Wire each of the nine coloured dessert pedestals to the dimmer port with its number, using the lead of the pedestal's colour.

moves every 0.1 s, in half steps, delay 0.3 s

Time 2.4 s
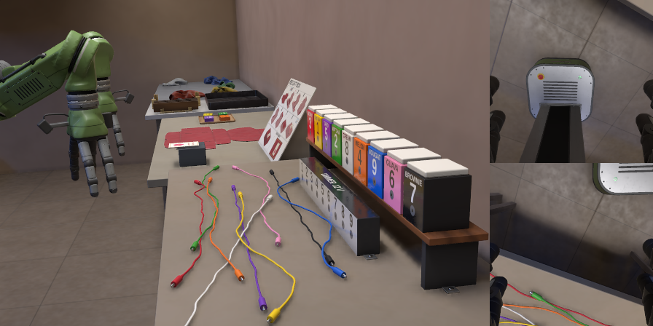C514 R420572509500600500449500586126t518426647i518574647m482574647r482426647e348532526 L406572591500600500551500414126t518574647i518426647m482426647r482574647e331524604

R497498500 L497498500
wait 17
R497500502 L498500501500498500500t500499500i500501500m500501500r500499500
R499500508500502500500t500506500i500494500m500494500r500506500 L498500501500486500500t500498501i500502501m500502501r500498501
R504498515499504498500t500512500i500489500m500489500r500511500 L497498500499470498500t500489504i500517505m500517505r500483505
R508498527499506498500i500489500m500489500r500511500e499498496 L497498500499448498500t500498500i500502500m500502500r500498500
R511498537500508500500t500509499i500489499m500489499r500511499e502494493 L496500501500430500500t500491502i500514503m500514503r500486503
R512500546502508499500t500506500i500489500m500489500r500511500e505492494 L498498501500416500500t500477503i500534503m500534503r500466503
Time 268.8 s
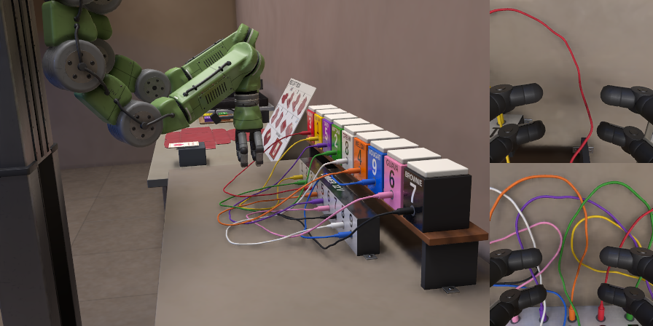C514 R502583568500600500489500599042t518471631i518529631m482529631r482472631e442546529 L500571648500600500488500599046t518531630i518469631m482469630r482531631e433536622

R574540504t500495499i500497499m500497499r500504499
R560552502t500502496i500487493m500487493r500515493
R546562500t500499500i500499500m500499500r500502500
R526560501t500504499i500495498m500495498r500505498
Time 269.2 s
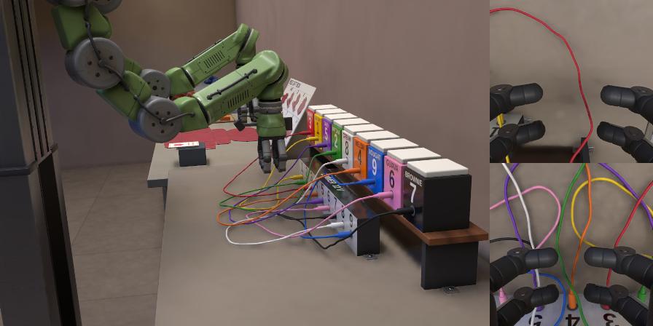C514 R518590570499600500489500599018t518483631i518517631m482517631r482481631e454544534 L501571648500600500488500599046t518531630i518469631m482469630r482531631e433536622

R510550500t500510496i500489494m500489494r500511494
R502538499t500502501i500504502m500504502r500496502
R499524498m500506503
R499512498
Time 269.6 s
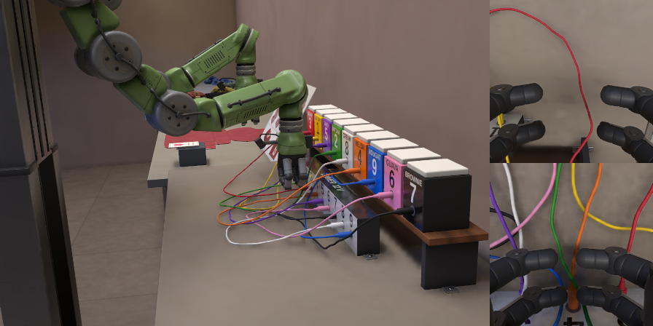C514 R527603570499600500489500599013t518483629i518512628m482512629r482488629e458543535 L501571648500600500488500599046t518531630i518469631m482469630r482531631e433536622

Rr500493503
hold
Rr500499500
hold
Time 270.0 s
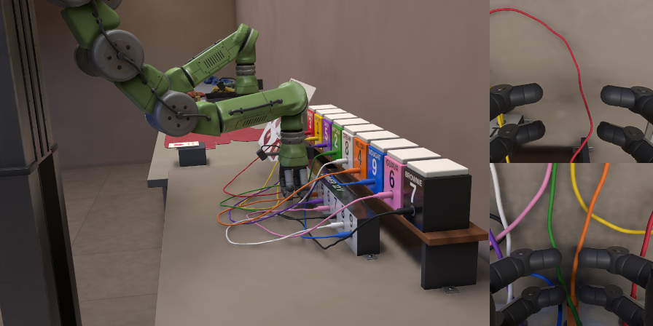C514 R527608570500600500489500599015t518485630i518515630m482515630r482485630e458543535 L501571648500600500488500599046t518531630i518469631m482469630r482531631e433536622

R502498499
R506498498t500503500i500497500m500498500r500503500
R506498498t500505500i500495500m500495500r500505500
R503498498r500505500
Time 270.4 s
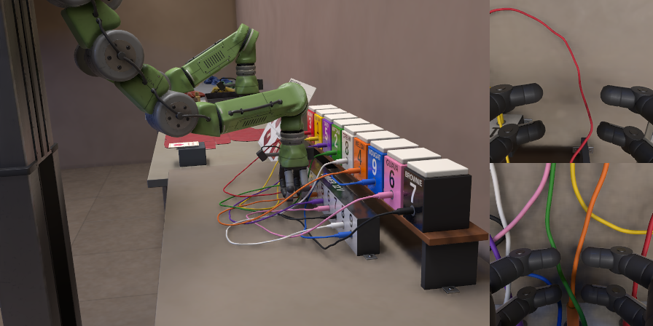C514 R527608570500600500489500599016t518484630i518516630m482516630r482483631e459543535 L501571648500600500488500599046t518531630i518469631m482469630r482531631e433536622

R502498499t500501499i500497499m500497499r500503499
R503498500t500507495i500488493m500488493r500512493
R507498500t500500499i500497499m500497499r500503499
R509498498t500506497i500489494m500489494r500511494
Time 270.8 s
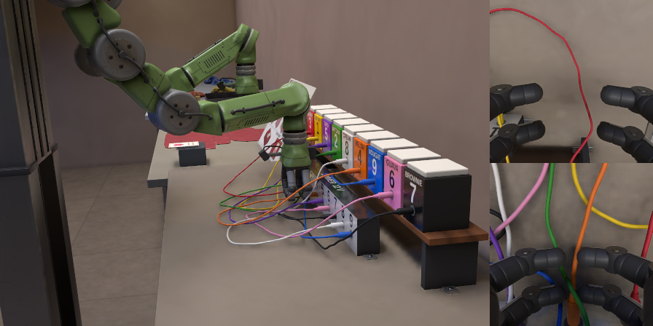C514 R529608570500600500489500599007t518489630i518512630m482511630r482488630e460542535 L501571648500600500488500599046t518531630i518469631m482469630r482531631e433536622

R512498499t500502500i500496499m500493497r500507497
R516498501t500498502i500504503m500502502r500498502
R518496501t500497503i500506504
R520496500m500503503r500497503
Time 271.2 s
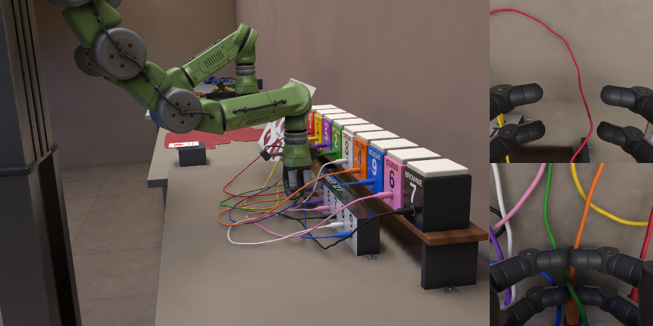C514 R529608571499600500489500599000t518492628i518505627m482509629r482491629e461541536 L500571648500600500488500599046t518531630i518469631m482469630r482531631e433536622

hold
L503500500
hold
Rm500504503
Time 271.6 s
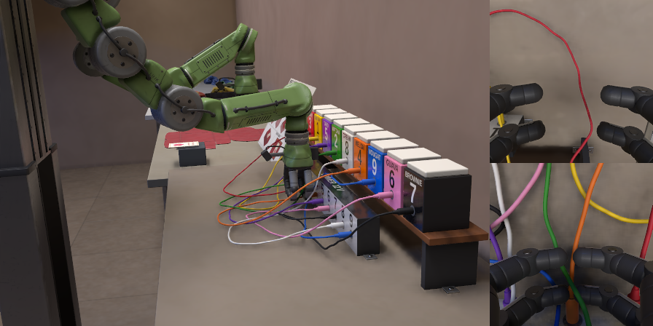C514 R530608571499600500489500599005t519489631i518510630m482509630r482490630e462540536 L500571648500600500488500599046t518531630i518469631m482469630r482531631e433536622

hold
R519494498
R522492499r500497502
R524492499m500504503
R527492499
R517498499
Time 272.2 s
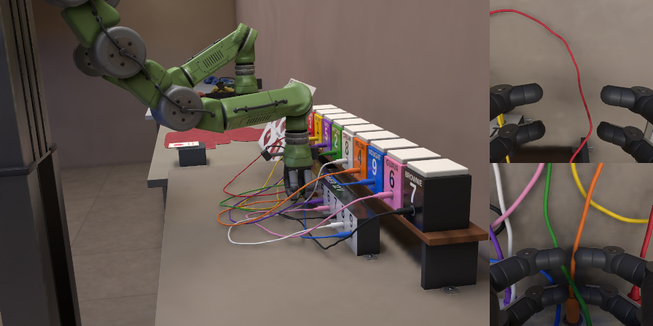C514 R530608571499600500489500599005t519489631i518510631m482510630r482490631e462540536 L500570648500600500488500599046t518531630i518469631m482469630r482531631e434536622

R502500499500500500500
Rm500499499r500501500
Rm500498499r500501499
Rm500497498r500502499
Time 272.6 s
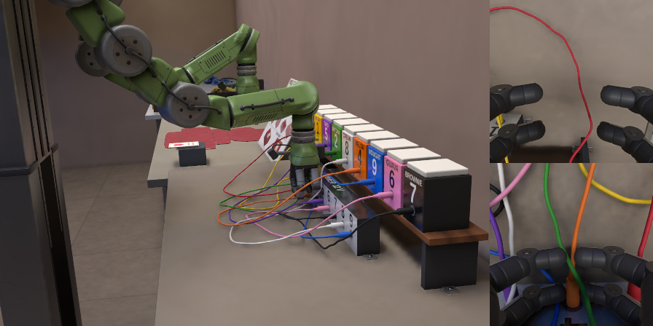C514 R534607571500600500489500599005t519489631i518510631m482514633r482487632e464539537 L502571648500600500488500599046t518531630i518469631m482469630r482531631e434536622

hold
Rm500496497r500502498
Rt500498500i500502500m500498497r500500498
R499500498t500495500i500506500m500502497r500496498
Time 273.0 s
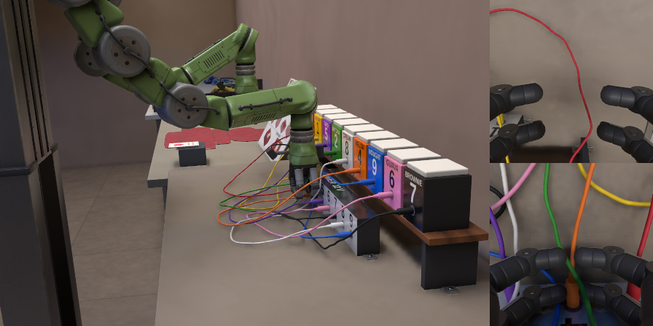C514 R533607571500600500489500599005t519489631i518510631m482513632r482488632e464539537 L501571648500600500488500599046t518531630i518469631m482469630r482531631e433536622

R502500499m500503497r500495499
R499500498i500504500m500503498r500495499
R490500497m500502500r500496500
Rm500501501
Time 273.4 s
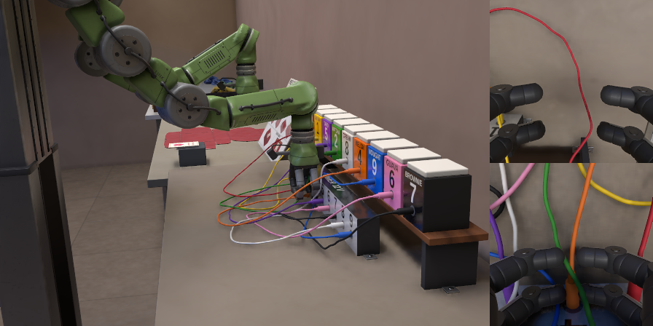C514 R534607571500600500489500599013t518485631i518514631m482514630r482486630e464539537 L501571648500600500488500599046t518531630i518469631m482469630r482531631e433536622

Rm500500502
Rt500503500i500498500r500499501
Rt500506500i500495500m500496501r500503501
Rt500505500m500495500r500504501
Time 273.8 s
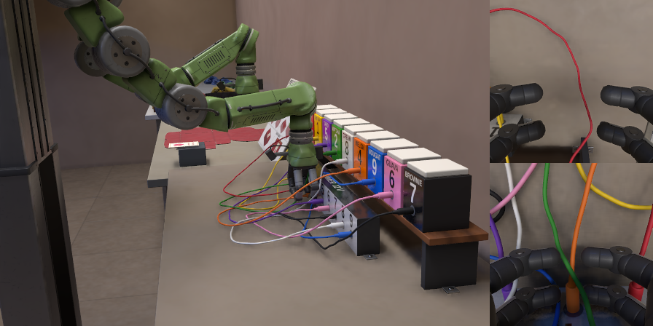C514 R533608571500600500489500599016t518484631i518516631m482516630r482482630e463539537 L501571648500600500488500599046t518531630i518469631m482469630r482531631e433536622

Rt500504500i500495500m500495500r500505500
Rt500503500i500495500m500497500r500505500
Rt500503500i500495500m500500499r500505500
Rt500504499i500495500m500500499r500505500
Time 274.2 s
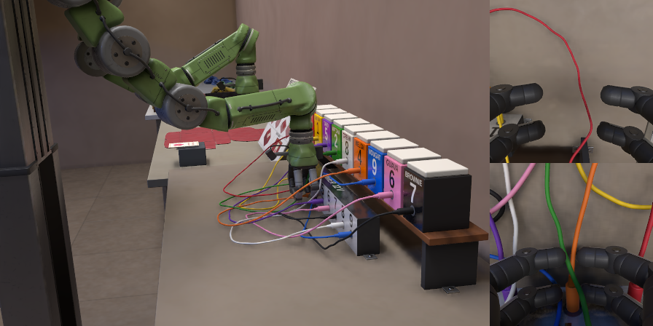C514 R533608571500600500489500599006t519489631i518511631m482513631r482485631e463539537 L501571648500600500488500599046t518531630i518469631m482469630r482531631e433536622

Rt500504499i500495500r500500499
Rt500505499i500494499r500499499
Rt500505499i500493499
Rt500507494i500489492m500489494r500511494
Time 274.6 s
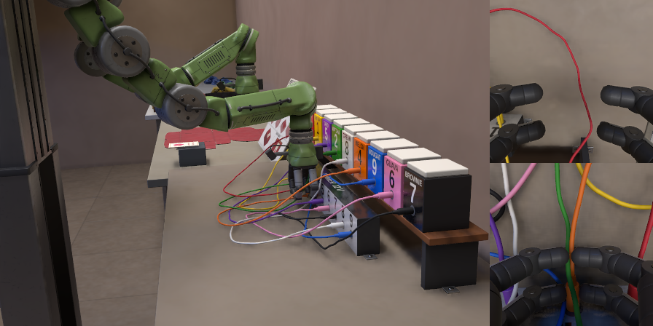C514 R533608571500600500489500599000t519491632i518508632m482514631r482488631e463539537 L501571648500600500488500599046t518531630i518469631m482469630r482531631e433536622

Rt500515488i500477482m500478486r500523486
Rt500522480i500469470m500470476r500531476
Rm500471476
Ri500470472m500471477
Rr500529477
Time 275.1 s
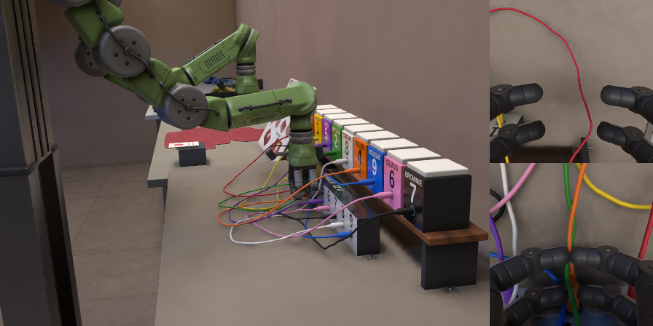C514 R533608571500600500489500599000t519492632i518506631m482511630r482490629e463539537 L501571648500600500488500599046t518531630i518469631m482469630r482531631e433536622

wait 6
R503498500
R507496500
R511496502
R516496501
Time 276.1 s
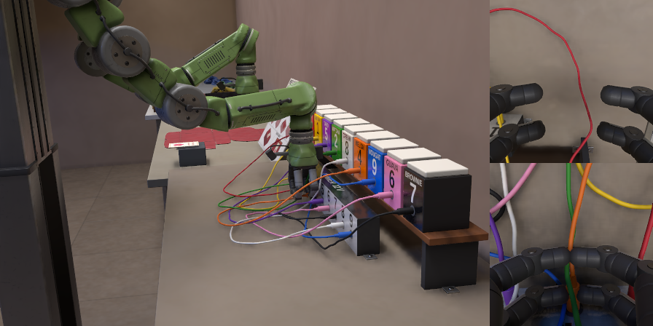C514 R533608571500600500489500599000t519493631i518506631m482511630r482490630e464539537 L501571648500600500488500599046t518531630i518469631m482469630r482531631e433536622

R518494501
R521494501
R523494500
R524494502
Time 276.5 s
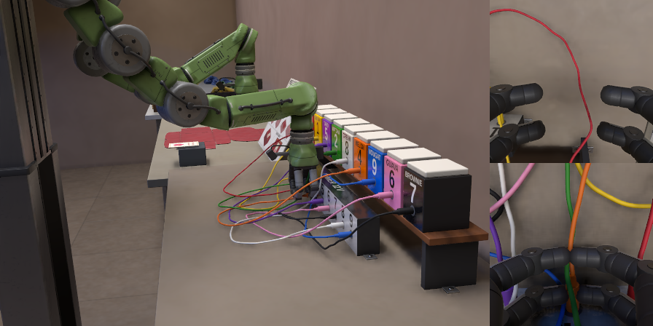C514 R533608571499600500489500599000t519493631i518506631m482511629r482490629e465538537 L500571648500600500488500599046t518531630i518469631m482469630r482531631e433536622

R524494502
hold
L504502499
hold
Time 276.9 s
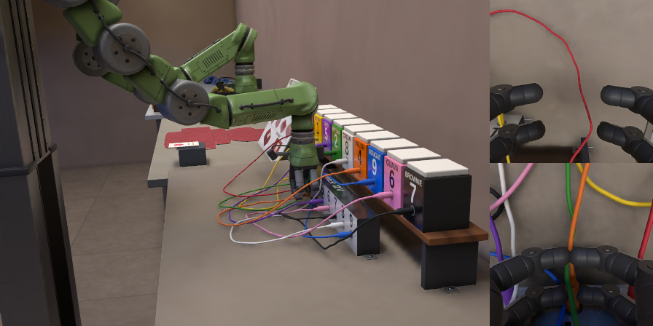C514 R533608571500600500489500599000t519493631i518506631m482511629r482490629e466538537 L500570648500600500488500599046t518531630i518469631m482469630r482531631e434536622

R521494501
R510494500
R497496500
R496498498
hold
R497496500
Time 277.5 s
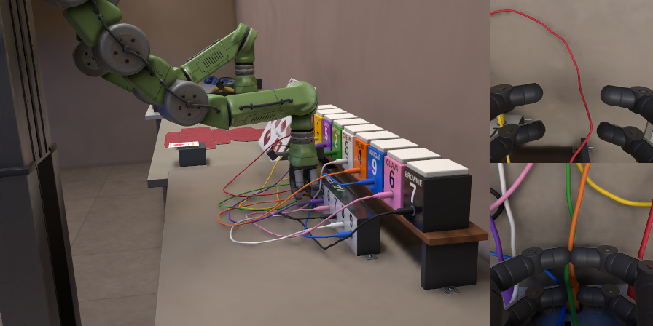C514 R533608571500600500489500599000t519493631i518506631m482511629r482490629e464539537 L500571648500600500488500599046t518531630i518469631m482469630r482531631e434536622

hold
Rt500521482i500470473m500472478
R502498499t500514487i500478481m500479485r500522484
R504498499t500500496i500497494m500495496r500505496
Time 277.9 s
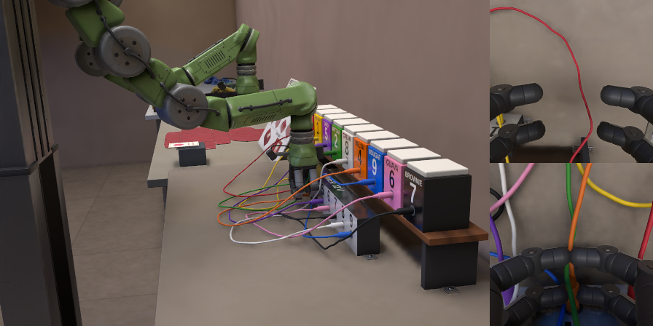C514 R533608571500600500489500599000t519493631i518506631m482511629r482490630e464539537 L501571648500600500488500599046t518531630i518469631m482469630r482531631e433536622

Rt500489499i500512499m500507501r500492501
R504498499t500488500i500515500m500509501r500490501
Rt500488501i500516501m500510501r500489501
R499496498t500495501i500508501m500506501r500491501
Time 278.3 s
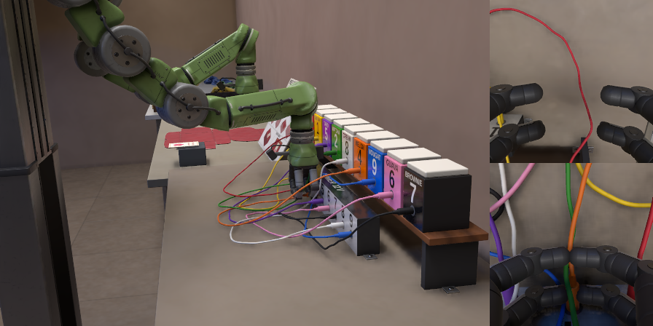C514 R533607571500600500489500599000t519491630i518506630m482511630r482489629e464539537 L500571648500600500488500599046t518531630i518469631m482469630r482531631e433536622

R496486498t500499500i500502500m500502500
R493478498m500499500
R490474497
R492474499r500501500
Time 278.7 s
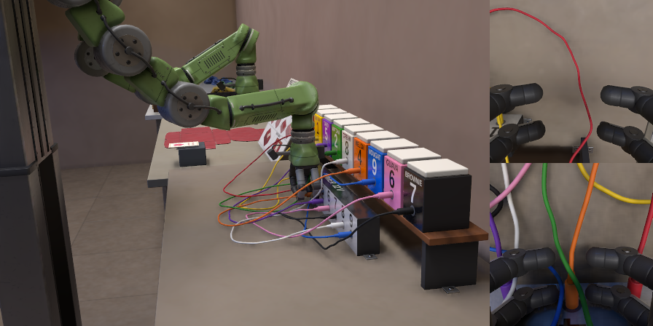C514 R534607571500600500489500599026t519479631i518521630m482521631r482479631e464539537 L501571648500600500488500599046t518531630i518469631m482469630r482531631e433536622

R493476498r500502500
R493478498r500503500
hold
R499494498r500502500
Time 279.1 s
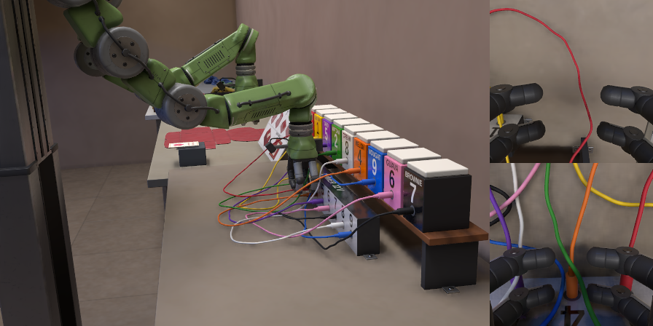C514 R533602571500600500489500599024t519480630i518520630m482520630r482477631e463539537 L501571648500600500488500599046t518531630i518469631m482469630r482531631e433536622

hold
hold
R492494499t500497500i500503501m500503500r500497500
R483488501
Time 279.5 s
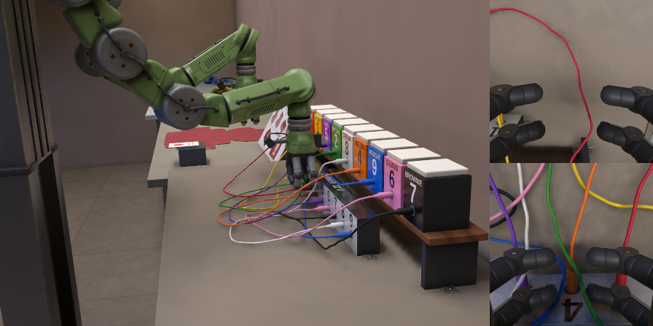C514 R532600571500600500489500599024t519480630i518520630m482520630r482480631e463539536 L501571648500600500488500599046t518531630i518469631m482469630r482531631e433536622

R469482499m500503500
R458476497t500498500i500502500m500502500r500498500
R445468494t500493500i500507500m500507500r500493500
R434464493t500492500i500508500m500508500r500492500
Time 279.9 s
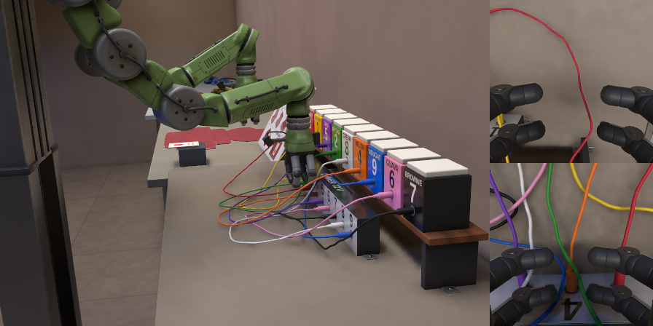C514 R530598571500600500489500599029t519478631i518522631m482522631r482478631e460541536 L501571648500600500488500599046t518531630i518469631m482469630r482531631e433536622

R428464492
R428464492m500504500
R430466493
R432468494
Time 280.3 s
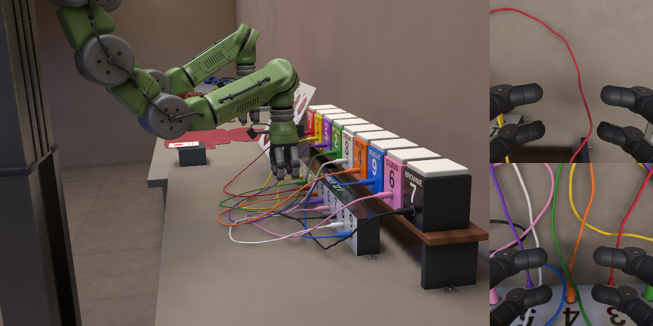C514 R518591570501600500489500599042t519471631i518529631m482528631r482472631e450546532 L501571648500600500488500599046t518531630i518469631m482469630r482531631e433536622

R445472494
R461480495
R479490496
R492498499
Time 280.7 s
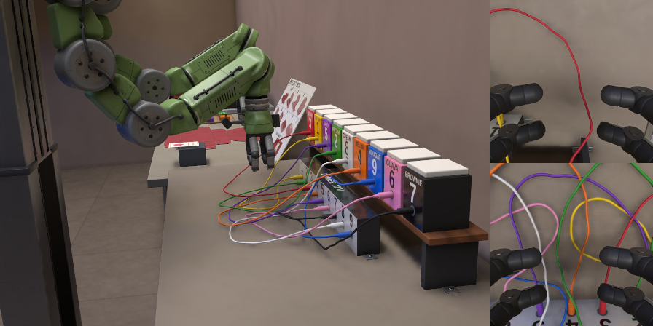C514 R503584569501600500489500599046t519469630i518531631m482531631r482469631e441547529 L501571648500600500488500599046t518531630i518469631m482469630r482531631e433536622

hold
R499500498
hold
hold
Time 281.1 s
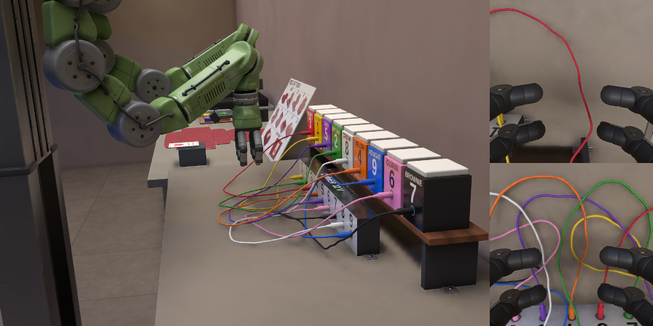C514 R500582568500600500489500599046t519469630i518531631m482531631r482469631e439546528 L501571648500600500488500599046t518531630i518469631m482469630r482531631e433536622

hold
hold
hold
hold
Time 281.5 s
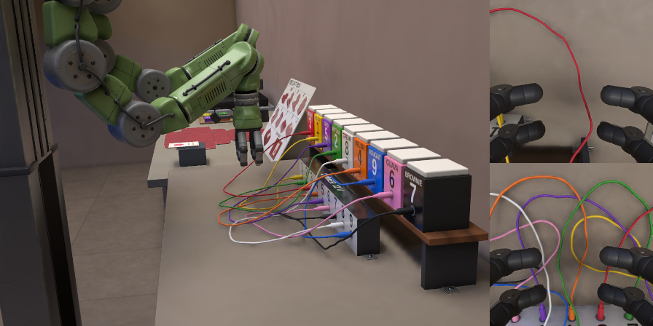C514 R500582568500600500489500599046t519469630i518531631m482531631r482469631e439546528 L501571648500600500488500599046t518531630i518469631m482469630r482531631e433536622

hold
hold
hold
hold
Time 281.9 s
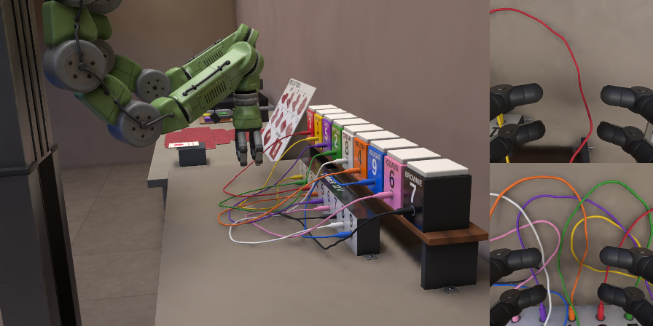C514 R500582568500600500489500599046t519469630i518531631m482531631r482469631e439546528 L501571648500600500488500599046t518531630i518469631m482469630r482531631e433536622

done
